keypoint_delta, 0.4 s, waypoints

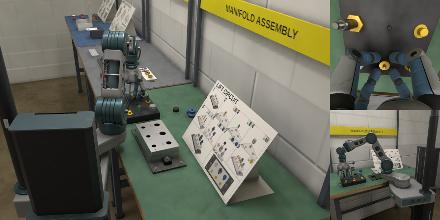R -162 747 1476, 0 100 0, -95 0 31, 32, tips 0 -25 157, 25 0 157, 0 25 157, -25 0 157. Base. Camera 1701, 0 49 87, 100 -1 0

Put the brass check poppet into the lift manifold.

R500499500485500505515500495t500509500i491500500m500491500r508500500 B500500500
